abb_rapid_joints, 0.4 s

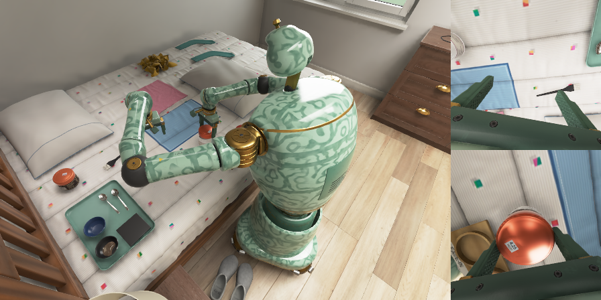R joints 90 -2 -82 79 103 -105 -160, 525 97 92, 0 12 -99, 100 2 0, 88. L joints 106 71 -80 106 120 -105 53, 562 381 214, 16 -4 -99, 25 97 0, 110. Torso joints 122. Base. Camera -158 587 923, 48 -44 -76, -65 -76 2
T_ROB_R: MoveAbsJ [90.3,-1.5,-82.3,78.6,102.9,-104.9,-160.0], vmax, fine, tool0;
T_ROB_R: g_MoveTo 88.5;
T_ROB_L: MoveAbsJ [105.7,71.2,-79.6,105.8,119.5,-104.6,52.7], vmax, fine, tool0;
T_ROB_L: g_MoveTo 110.0;
Set_torso [122.4];
Set_base [0.0,0.0,0.0];

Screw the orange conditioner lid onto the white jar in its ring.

T_ROB_R: MoveAbsJ [91.0,-7.1,-84.8,71.5,104.1,-107.8,-159.2], vmax, fine, tool0;
T_ROB_R: g_MoveTo 64.6;
